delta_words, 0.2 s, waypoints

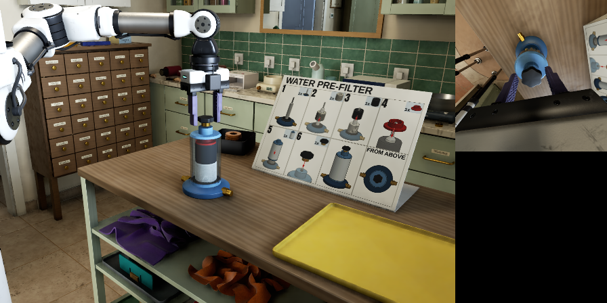R -52 243 969, 0 100 0, 81 0 58, 56. Camera 1314, 0 32 95, 100 -1 0

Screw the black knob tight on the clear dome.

R down 1 ccw 16 close 40
